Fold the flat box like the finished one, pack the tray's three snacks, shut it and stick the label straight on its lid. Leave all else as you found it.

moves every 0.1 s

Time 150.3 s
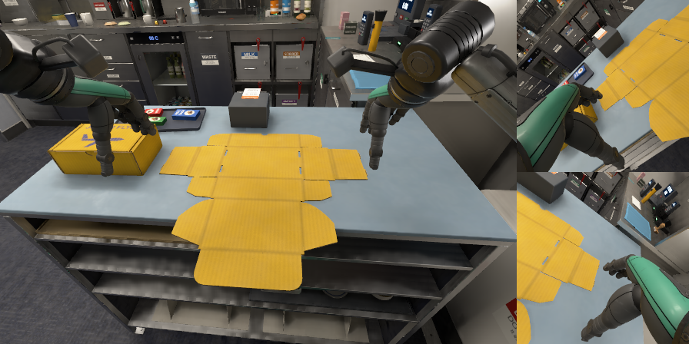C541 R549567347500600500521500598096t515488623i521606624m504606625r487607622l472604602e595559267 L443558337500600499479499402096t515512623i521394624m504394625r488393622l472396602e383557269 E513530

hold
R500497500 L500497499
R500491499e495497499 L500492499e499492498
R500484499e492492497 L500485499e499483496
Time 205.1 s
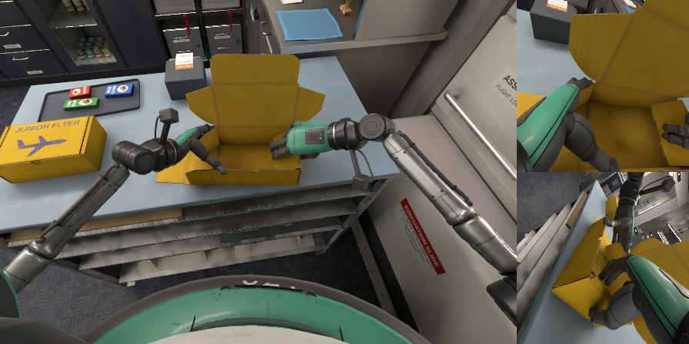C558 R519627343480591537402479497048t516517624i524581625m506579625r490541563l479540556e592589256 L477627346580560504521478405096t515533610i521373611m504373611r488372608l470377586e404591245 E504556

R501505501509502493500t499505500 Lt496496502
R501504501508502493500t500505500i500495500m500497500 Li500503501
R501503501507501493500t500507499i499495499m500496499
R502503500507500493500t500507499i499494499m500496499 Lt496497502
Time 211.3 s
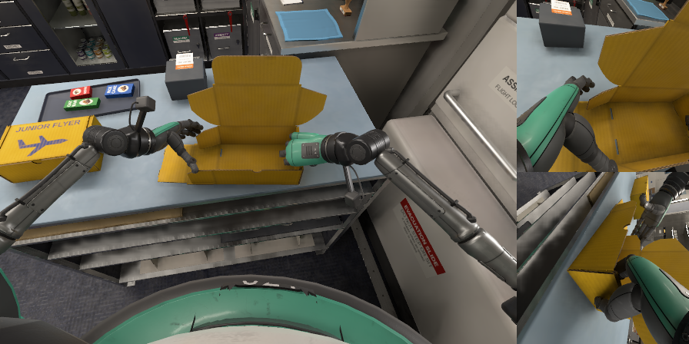C558 R524631345502581559400504498004t514537623i523556624m505555623r490543554l478542551e595588252 L461625346573568494514477404096t513537606i521370607m504370608r488369604l469375583e394582249 E504556

L464492478516489506500
L473492477516489504500t501500500
L481494483512492503500
L490498492507495502500
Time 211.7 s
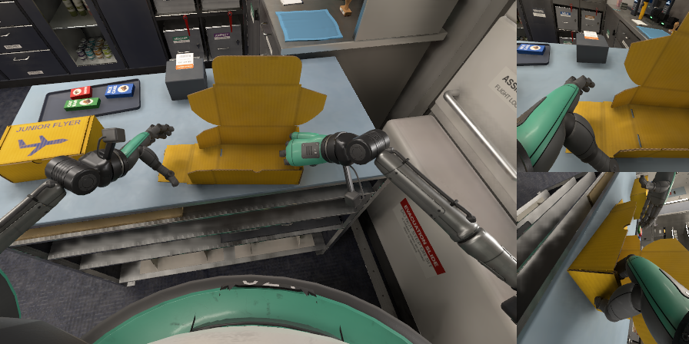C558 R524631345502581559400503498004t514537623i523556624m505555623r490543554l478542551e595588252 L449622338568571518527498404096t515536606i521370607m504370608r488369604l469375583e389577230 E504556

hold
hold
L500501503
hold
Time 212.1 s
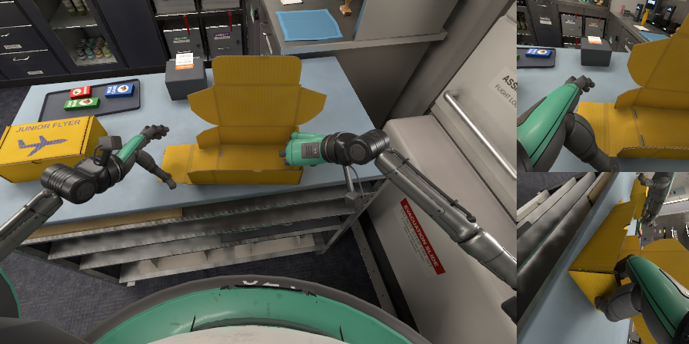C558 R524631345502581558400503498004t514537623i523556624m505555623r490543554l478542551e595588252 L448622338567571521529501404096t515536606i521370607m504370608r488369604l469375583e390578227 E504556

L500501502t500500501i500501502m500501500
Lt500495505i498506506m499519506r499509505l500501502
Lt503488510i496515512m500558501r499542511l501518515
Lt500480514i495521514m501578478r501580489l506560519
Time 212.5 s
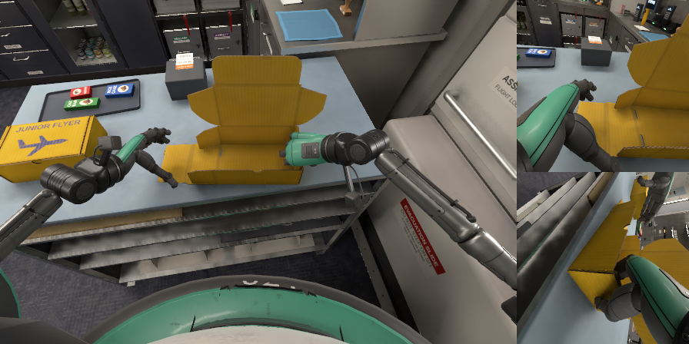C558 R524631345502581558400503498004t514537623i523556624m505555623r490543554l478542551e595588252 L448622338567571521529501404096t516529613i518379615m504408614r487395614l470385593e390578227 E504556

Lt501482512i496518511m502564462r502577466l509581492
Lt501487508m502531467r502548456l508565461
Lt501493503i499505502r501515472l504530461
Lt499497501m501502494r501503486
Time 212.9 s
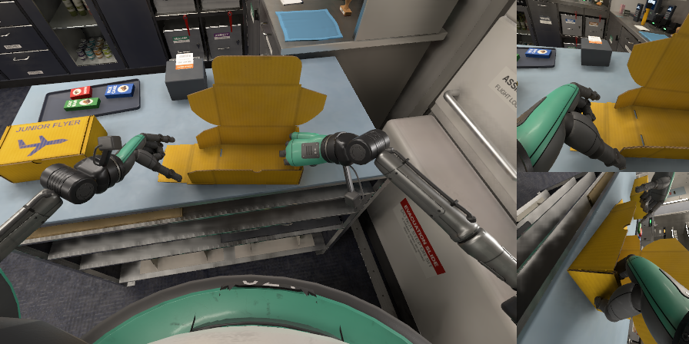C558 R524631345502581558400503498004t514537623i523556624m505555623r490543554l478542551e595588252 L448622338567571521529501404074t517513623i515394623m506455578r490459573l478461567e390578227 E504556

Ll500500494
L505505502499498499500r500499497l500500496
L513512501499494499500r500500498l500499497
L518515508499492499500l501500498
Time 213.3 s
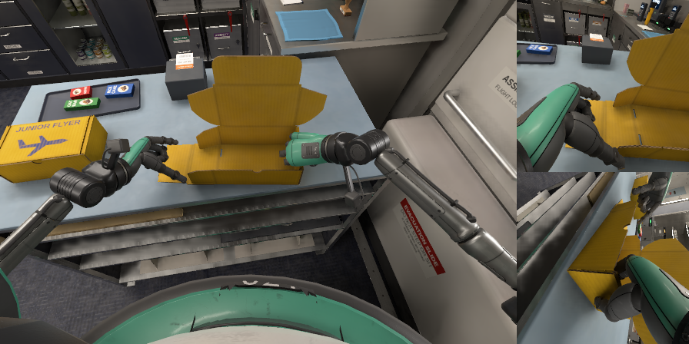C558 R524631345502581558400504498004t514537623i523556624m505555623r490543554l478542551e595588252 L451625337567571524534499406072t516512623i515394623m507456575r490460567l478461560e394582226 E504556

L516512522
L511508534500500500500
L508505537500504500500
L510503530500511500500
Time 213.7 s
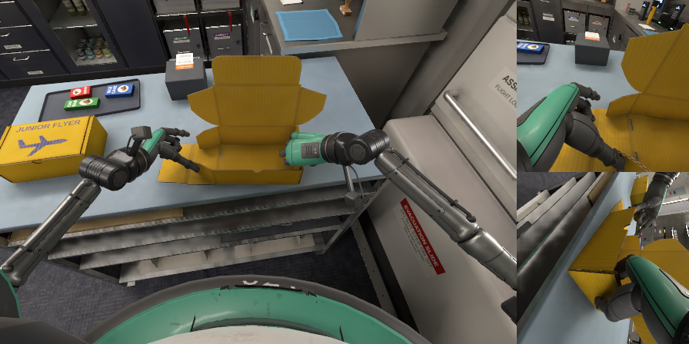C558 R524631345502581558400504498004t514537623i523556624m505555623r490543554l478542551e595588252 L456628349567570523533499405074t515514622i515394623m507456575r490460566l479461559e401589235 E504556

L514502520500521500500
L512502511500525500500t500497501
L508501506500522500500
L507501501500515500500t500498501i500511502
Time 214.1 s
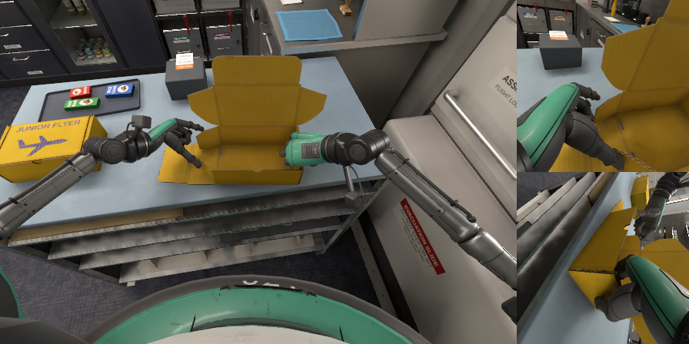C558 R524631345502581558400504498004t514537623i523556624m505555623r490543554l478542551e595588252 L461628352571570502503500400073t515513623i515394624m507456575r490460566l479461559e391579252 E504556

L507502496
L506503492i500510501
L506503491i500506500
L506503492t501497501i500501500
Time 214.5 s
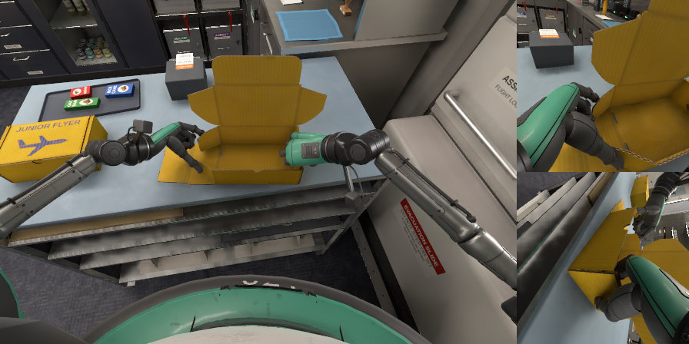C558 R524631345502581558400504498004t514537623i523556624m505555623r490543554l478542551e595588252 L463628348571570499499500400066t514512623i515406625m507456575r490460566l479461559e390578252 E504556

L507503495t501484504i500513502m500500498r500500499l500500499
L508502497t501471505i501527501m500500497r500500497l500500497
L510502500t501462503i502537497m500500497l501500497
L510502502t501476502i502523498m500500497r500500497
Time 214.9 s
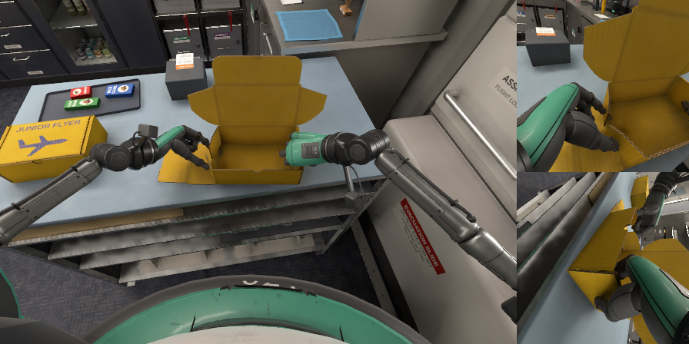C558 R524631345502581559400504498004t514537623i523556624m505555623r490543554l478542551e595588252 L465629346571570499499500400034t514490627i516428626m507456572r490460564l479461557e390578251 E504556

L510502503t501486499i501509497m500500497r500500497l501499497
L514501502t501499499i500497500r500500498l500500499
L522501502t501510499i499483503m500500501r500500501l500500501
L528501502t501523498i499471503r500499504l500501502
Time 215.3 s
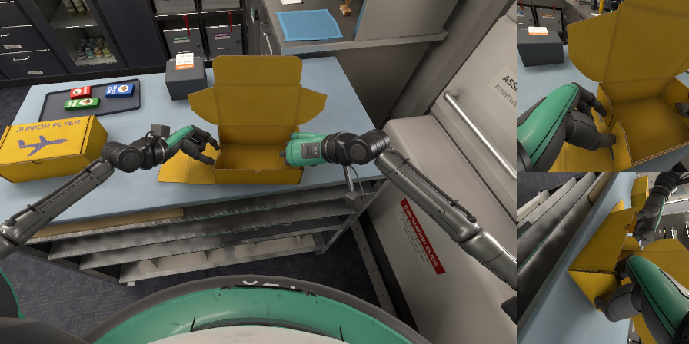C558 R524631345502581558400503498004t514537623i523556624m505555623r490543554l478542551e595588252 L471629346571570499499500400020t514479627i516434625m507456570r490460561l479461556e394582251 E504556

L529501502t501525498i499469501
L525501502t502523497i500473497m500500504r500500502l500500502
L519501503t502517497i500480496r500500502
L512501502t502512497i500487496
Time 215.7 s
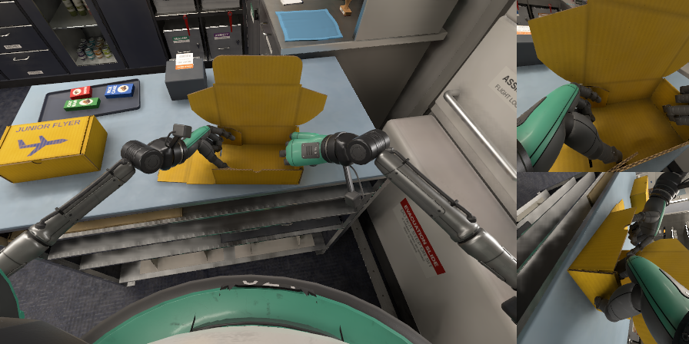C558 R524631345502581558400503498004t514537623i523556624m505555623r490543554l478542551e595588252 L481629346571570499499500400062t514505624i515400625m507456574r490460565l478461558e400587252 E504556

Lt502508498l500500502
L494501502i501494498
L480501502t502506499i501495499
L467501503t501505499
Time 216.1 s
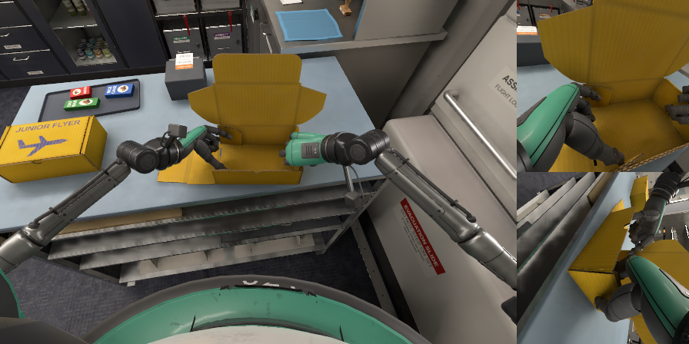C558 R524631345502581558400503498004t514537623i523556624m505555623r490543554l478542551e595588252 L477629346571570499499500400068t517509624i516396624m507456575r490460566l478461560e398586252 E504556

L462500503t500503499i500498500
L458496503500504501500t499492501i500510502e476476498
L453487503500511502500t499486500i500517497e478476499
L454483504503517504500t499484496
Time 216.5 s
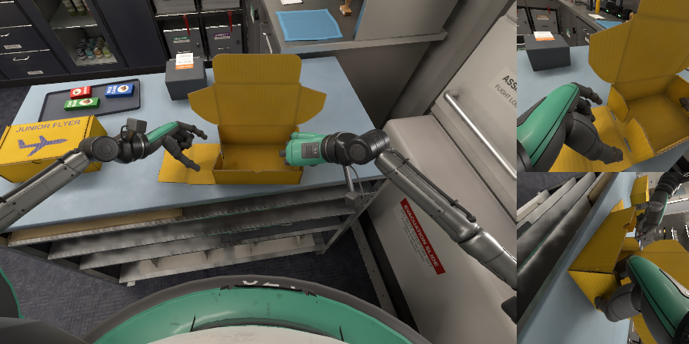C558 R524631345502581558400503498004t514537623i523556624m505555623r490543554l478542551e595588252 L459625346569572493490500400053t516500624i516409624m507456575r490460566l478461560e389577251 E504556

L462488503507521506500t499487491i499511490
L472496502511524510500t500487484i500510485
L479503501514525513500t501490486i501511487
L483508501516525514500t500492495i501504498
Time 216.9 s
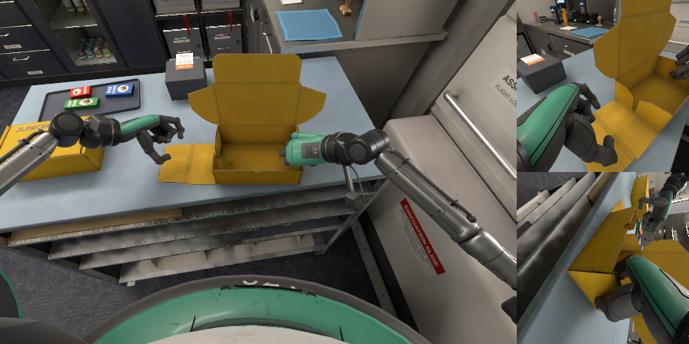C558 R524631345502581558400503498004t514537623i523556624m505555623r490543554l478542551e595588252 L448623346557581486462510408032t516486610i516422609m507456575r490460566l478461560e387574253 E504556

L486512500517525514500t500489497i501509498m500500497r500500498l501499498
L487513500517524515500t500498499i500502499m499500500r500501500l501500500
L489513500516524515500t500500497i500500496
L489513500516523515500t500502499i500498499r500500501
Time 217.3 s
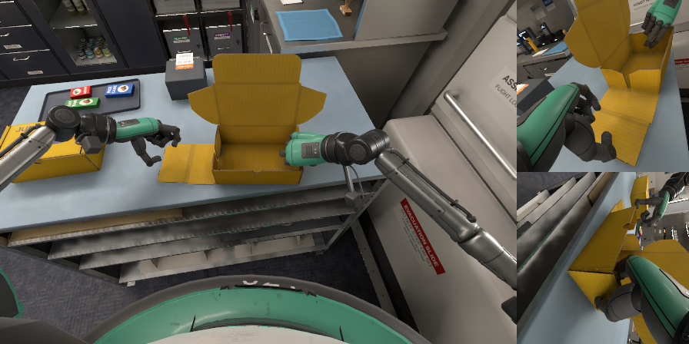C558 R524631345502581559400503498004t514537623i523556624m505555623r490543554l478542551e595588252 L441629345532594492427519434025t516481607i516425608m506456574r490460566l479461560e388575256 E504556

L489514499516523514500t500501499
L490516499515521513500
L493519500512517511500
L496520501508511507500
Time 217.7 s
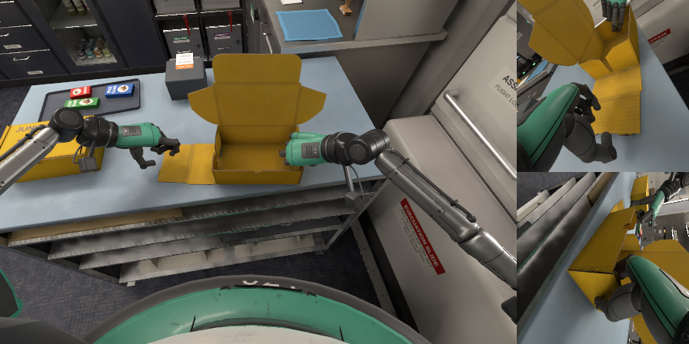C558 R524631345502581558400504498004t514537623i523556624m505555623r490543554l478542551e595588252 L437636345516599504410516460025t516481606i516426608m506456574r490460566l479461560e389575257 E504556

L499518501504506503500
L500514502501502501500
L501507502
hold
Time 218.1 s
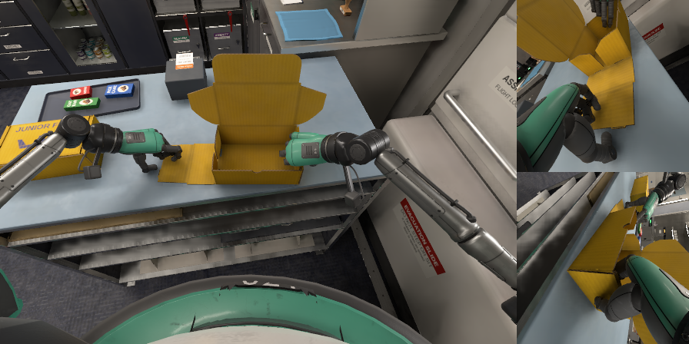C558 R524631345502581558400503498004t514537623i523556624m505555623r490543554l478542551e595588252 L436640344514599506408515463025t516481606i516426608m506456574r490460566l479461560e391577257 E504556

hold
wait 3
L500502504
hold
L501502504
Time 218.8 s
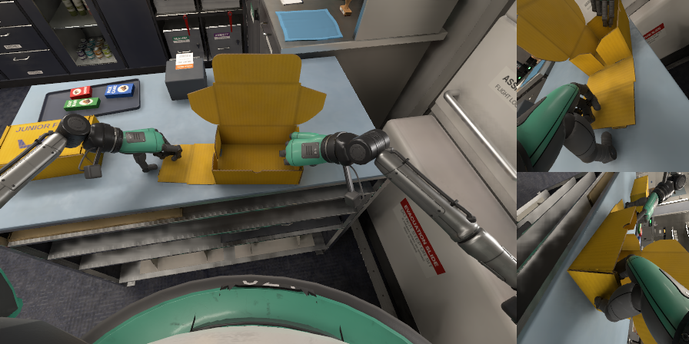C558 R524631345502581558400503498004t514537623i523556624m505555623r490543554l478542551e595588252 L436640345514599506409515463025t516481606i516426608m506456574r490460566l479461560e391577258 E504556

hold
hold
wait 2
L501501500
L501502499
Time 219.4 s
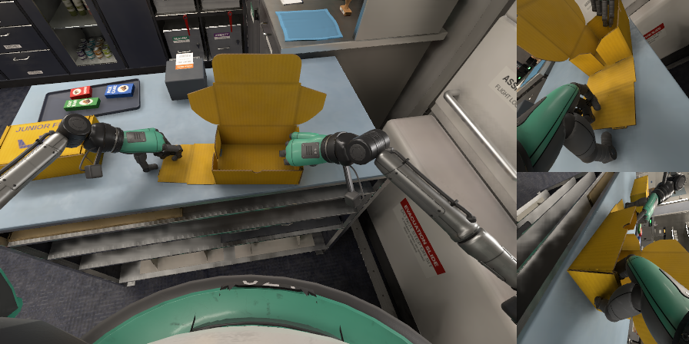C558 R524631345502581558400503498004t514537623i523556624m505555623r490543554l478542551e595588252 L436640345514599506408515463025t516481606i516426608m506456574r490460566l479461560e391577258 E504556

L501503499
L501503500
L502503501t501500500
L503503502
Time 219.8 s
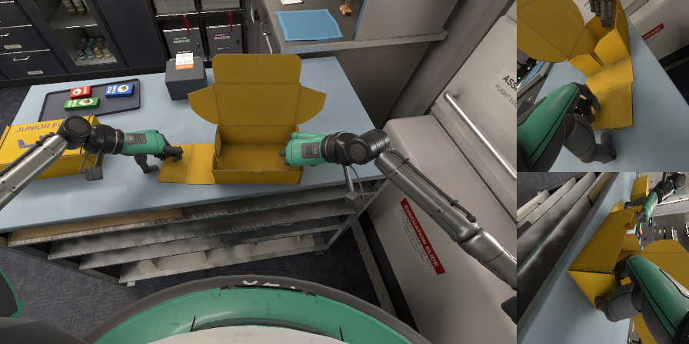C558 R524631345502581558400503498004t514537623i523556624m505555623r490543554l478542551e595588252 L437641344514599506408515463025t516481606i516426608m506456574r490460566l479461560e391577257 E504556

L504502502
L505502502
L506503502
L507503501t501500501
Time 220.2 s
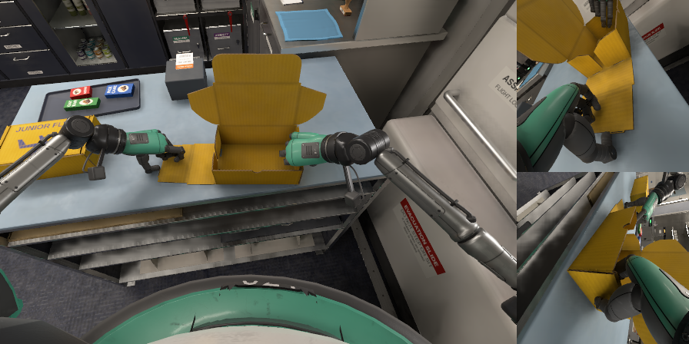C558 R524631345502581558400503498004t514537623i523556624m505555623r490543554l478542551e595588252 L438641344514599506408515463025t516481606i516426608m506456574r490460566l479461560e391577257 E504556

L507502501
L507502501
hold
L506503501
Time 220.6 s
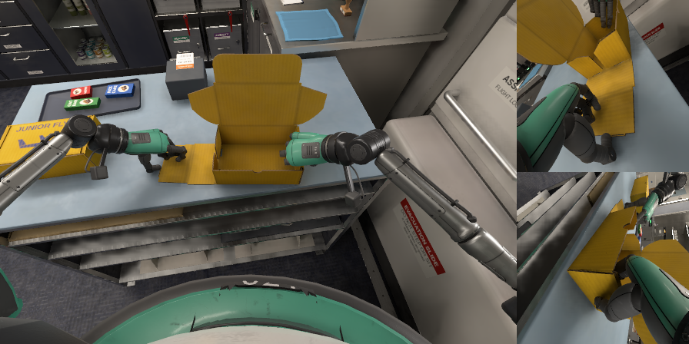C558 R524631345502581558400504499004t514537623i523556624m505555623r490543554l478542551e595588252 L439640344514599506408515463027t515483607i516426608m506456574r490460566l479461560e392577258 E504556

Lt503498499
Lt503497499
hold
Lt504497499
L501501502500500500500t504496499
L503499502500500499500
L505497501500499497500t504496499
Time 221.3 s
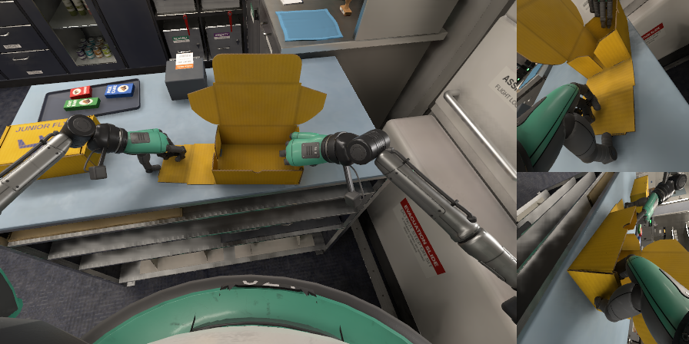C558 R524631345502581558400503498004t514537623i523556624m505555623r490543554l478542551e595588252 L439640344513599506408515463026t517482607i516426608m506456574r490460566l479461560e392577257 E504556

L507492500501499496500t504496499
L508487500502500495500t504495498
L511481502502500494500
L514478501502500492500
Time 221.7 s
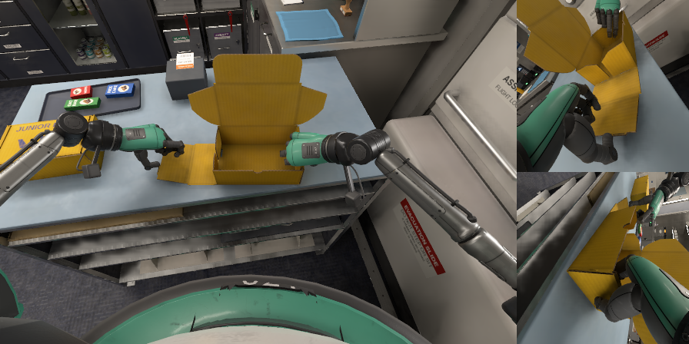C558 R525631345502581558400504499004t514536623i523555624m505555623r490543554l478542551e596588252 L441634344520597509410522464027t517483607i516426608m506456574r490460566l479461560e391577256 E504556

L521476501502500491500t504494497
L528478501503500490500
L530484500503500491500t503494498
L526493500502499493500
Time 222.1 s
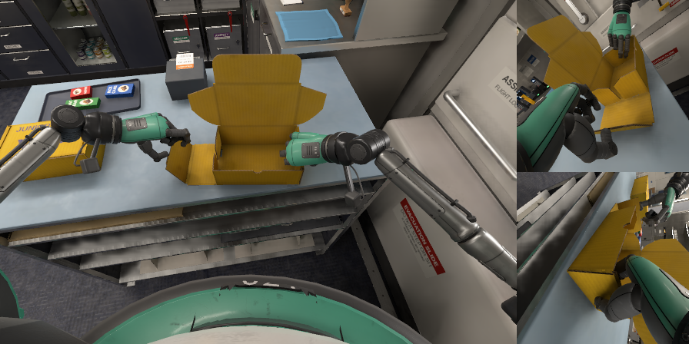C558 R524631345502581558400504499004t514536623i523555624m505555623r490543554l478542551e595588252 L448625344531594513412533465021t519477604i516426608m506456574r490460566l479461560e390577254 E504556

R501520498 L512497501t503500501
L495498501t502502502
L479502502499500501500t502504502
L469508502t500504502
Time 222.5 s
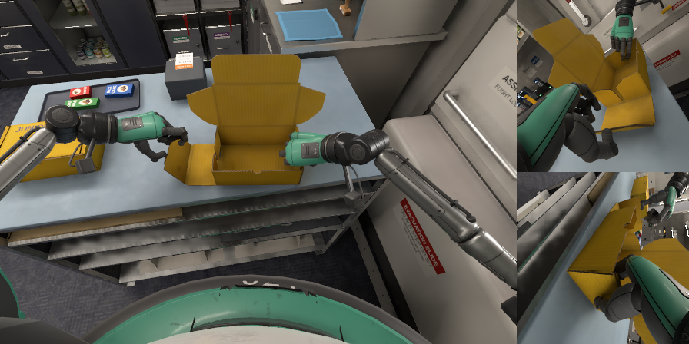C558 R524631345502581559400503498004t514536623i523555624m505555623r490543554l478542551e595588252 L445623344532594513413535465022t520478605i516426608m506456575r490460566l479461560e390577253 E504556

L470520503499500501500
L478531503t497502501
L489532503t497501500
L497525503t497501500
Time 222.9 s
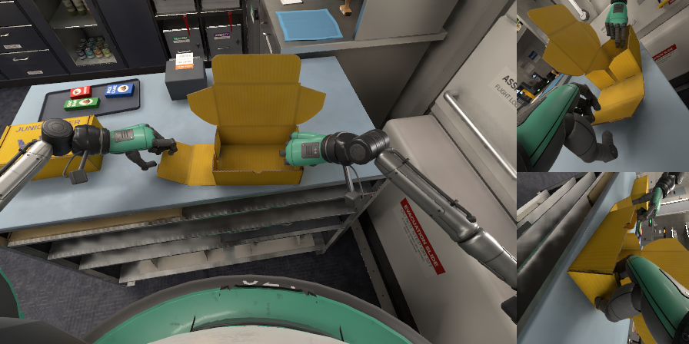C558 R524631345502581558400503498004t513536623i523555624m505555623r490543554l478542551e595588252 L438633344532594513413535465025t518480606i516426608m506456575r490460566l479461560e392579253 E504556

L500515503
hold
L500502502500500501500
hold
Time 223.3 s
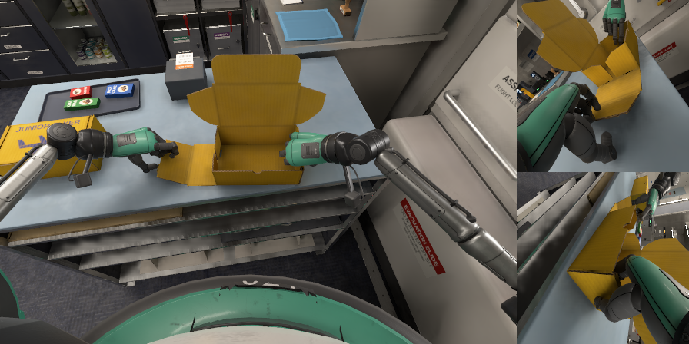C558 R524631345502581558400503498004t513536623i523555624m505555623r490543554l478542551e595588252 L437637344532594513413534465025t516481606i516426608m506456575r490460566l479461560e393581253 E504556

hold
L510503500
L519505499e501501499
L525504499
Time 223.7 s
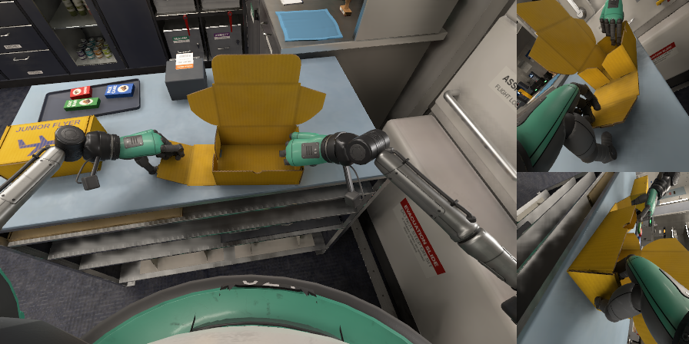C558 R524631345502581558400503498004t513536623i523555624m505555623r490543554l478542551e595589252 L442638343531594513413534465025t516481606i516426608m506456575r490460566l479461560e393581253 E504556

L523500502
L518493502
L513485502499500501500
L511480502499500502500
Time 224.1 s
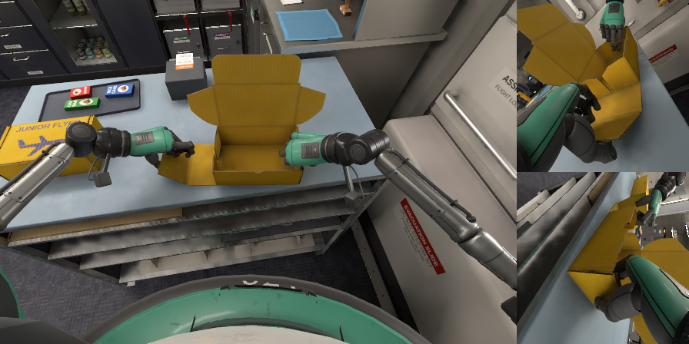C558 R524631345502581559400503498004t513536623i523555624m505555623r490543554l478542551e595588252 L449633343530594512413533464025t516481606i516426608m506456575r490460566l479461560e393581253 E504556

L513476502499500502500
L518471502498500503500
L523466503498500504500t500499500
L529466503498500505500
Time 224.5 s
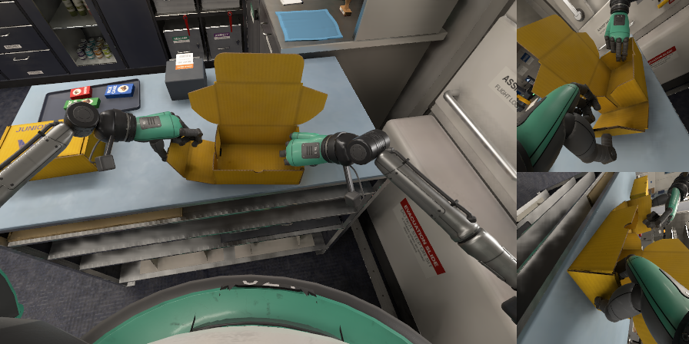C558 R524631345502581558400503498004t513537623i523555624m505555623r490543554l478542551e595588252 L456621343526596511411528464026t516482607i516426608m506456575r490460566l479461560e390577255 E504556

L534470503498500505500
L540476503497500504500t501498499
L544482503497500504500t502497498
L546492503497500504500l499500500
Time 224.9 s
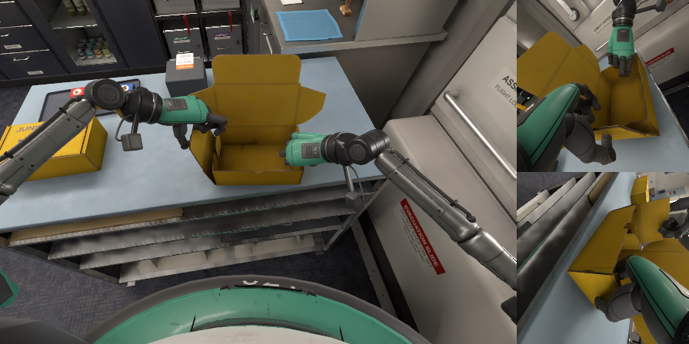C558 R524631345502581558400503499004t513536623i523555624m505555623r490543554l478542551e595588252 L472612343519598508409521464027t515482608i516426608m506456575r490460566l479461560e393576264 E504556

L546501503497500504500r500500499
L542511503t503496498
L539522504498499501500t505493497
L532530504t507489496r500502498
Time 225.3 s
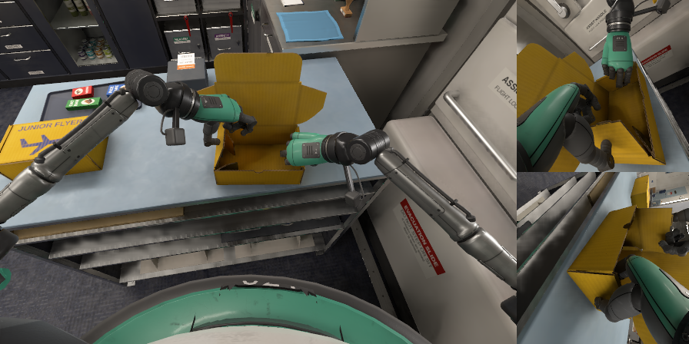C557 R525632346502581559400504499004t513536623i523555624m505555623r490543554l478542551e596589253 L487613344512599507407514465033t512488609i516426608m506455575r490457569l478461560e403580273 E504556

L522533505t507491498i499495502r500504496
R501520498 L503516504t503500507i499490509m501502499
L485493502t500506510i499491508l501500500
L468477501t499508509
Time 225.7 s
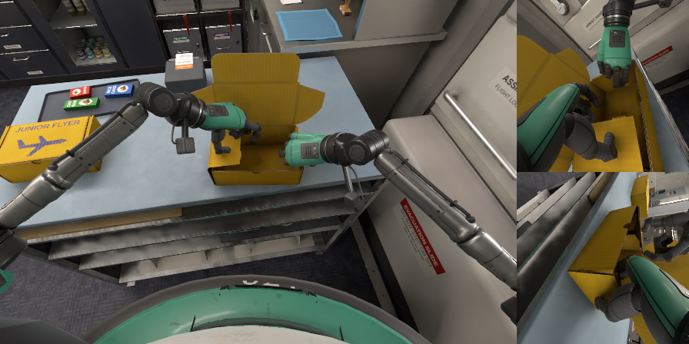C558 R524631345502581559400504499004t513536623i523555624m505555623r490543554l478542551e595589252 L486617343514599506408516463031t518483613i515416616m506457575r490460566l479461560e404582272 E504556

L456469502t498508505
L445468502500501497500t498508503
L437473501501502495500t497506502
L430486499501505495500t499503500
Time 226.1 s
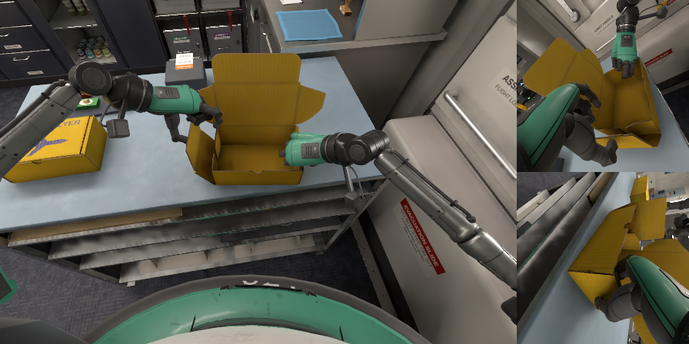C558 R524631345502581559400503498004t513536623i523555624m505555623r490543554l478542551e595589252 L467606343518598507409520464040t516491617i515416616m507457574r490460566l479461560e391573265 E504556

L428500497501509496500t499500498
L428510497501511496500
L432513497500512497500
L443511498500510497500
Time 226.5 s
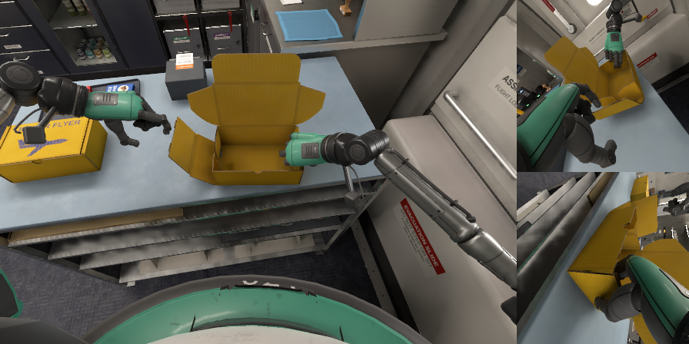C558 R524631345502581559400503498004t513536623i523555624m505555623r490543554l478542551e595589252 L436608340525597506406526478040t515491615i515416616m507457574r490460566l479461560e383567256 E504556

L458508499500508498500
L477505501
hold
L499501502
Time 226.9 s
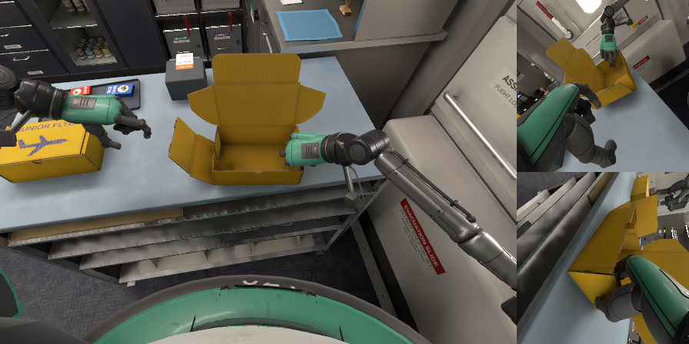C558 R524631345502581559400503499004t513536623i523555624m505555623r490543554l478542551e595589252 L428609340527596505405528483040t515491615i515416616m507457574r490460566l479461560e383566256 E504556

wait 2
Lt500500501i500499502
Lt501504504i501494505m499499511
Lt503511507i504486508m498486534
Lt500517507i505485507m499463547
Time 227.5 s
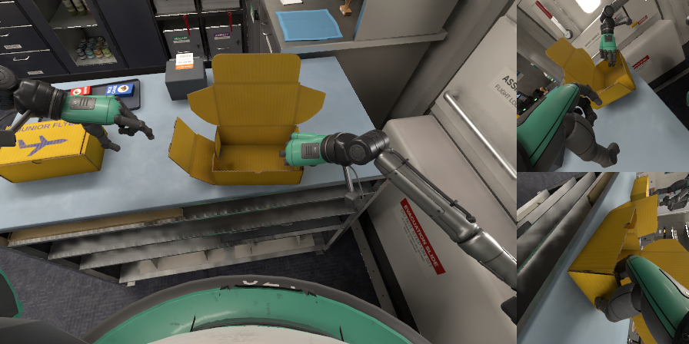C558 R524631345502581559400503499004t513536623i523555624m505555623r490543554l478542551e595589252 L428609340527596505405527483055t516498621i517405623m505452597r490460566l479461560e383566256 E504556

Lt498515504i506489504m500442538
Lt501509501i505496501m501455518
Lt500505499i504496499m501473502
Lm501488499
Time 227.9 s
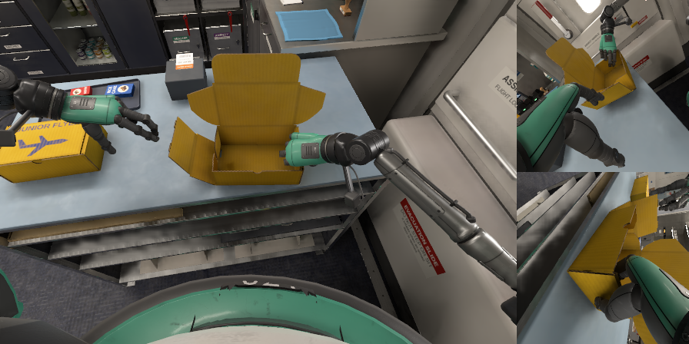C558 R524631345502581559400503499004t513536623i523555624m505555623r490543554l478542551e595589252 L428609340527596505405527483096t516511623i523399626m506399625r490460566l479461560e383566256 E504556

hold
hold
hold
hold
L508507504500500497500t500494502i500499500m500503501
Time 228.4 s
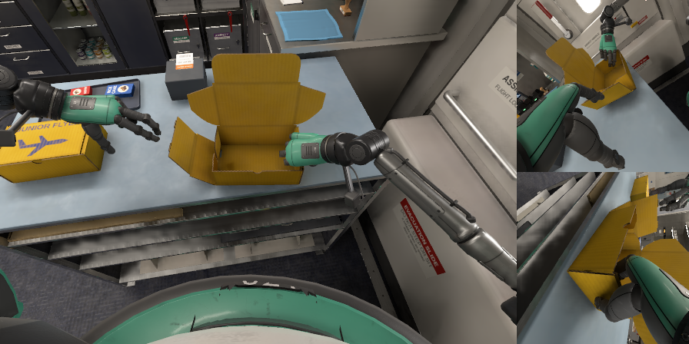C558 R524631345502581559400504499004t513536623i523555624m505555623r490543554l478542551e595589252 L428609340527596505405527483096t515512623i524398625m506394625r490460566l479461560e383566256 E504556

L517514505501501494500t500489502i500505500m500508501
L529520506501502490500i500510500m500513500
L538521507502504487500i500510500m500511500
L545516508502507486500t499496500i500503500m500504500
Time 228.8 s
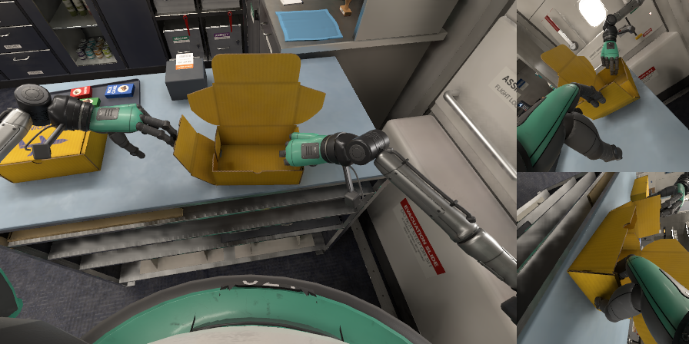C558 R524631345502581559400504499004t513536623i523555624m505555623r490543554l478542551e595589252 L441617341542591505410542488079t516501625i524408626m506407625r490460566l479461560e389574258 E504556

L548509509502508487500t499497500i500502500m500503500
L548503509501504488500t500501500i500499500m500501500
L547503508501499489500t500494501i500503500m500504500r500500499l500500499e519516505
L542507505501500491500t501485500i500507500m500508499r500500497l500500497
